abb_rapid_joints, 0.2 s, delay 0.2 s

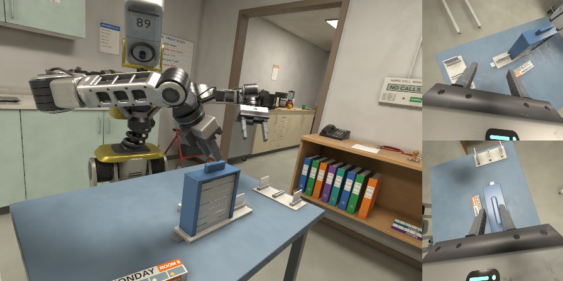R joints 88 20 -77 67 -65 75 -52, 530 22 1054, -8 64 -77, 99 13 0, 30. L joints 128 89 -117 129 -94 55 16, 431 280 1065, 61 -32 -72, -47 -88 0, 66. Torso joints 413. Base. Camera 989 -334 1232, -77 59 -24, 57 81 13
T_ROB_R: MoveAbsJ [88.5,19.5,-77.4,66.8,-65.1,74.8,-52.1], vmax, fine, tool0;
T_ROB_R: g_MoveTo 30.1;
T_ROB_L: MoveAbsJ [127.5,88.6,-116.9,129.3,-93.6,55.1,15.7], vmax, fine, tool0;
T_ROB_L: g_MoveTo 65.7;
Set_torso [413.0];
Set_base [0.0,0.0,0.0];

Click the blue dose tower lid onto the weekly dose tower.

T_ROB_R: MoveAbsJ [88.4,39.5,-74.8,89.2,-67.4,70.9,-37.4], vmax, fine, tool0;
T_ROB_R: g_MoveTo 104.9;
T_ROB_L: MoveAbsJ [127.4,88.8,-117.3,129.5,-94.0,54.7,15.7], vmax, fine, tool0;
Set_torso [416.7];
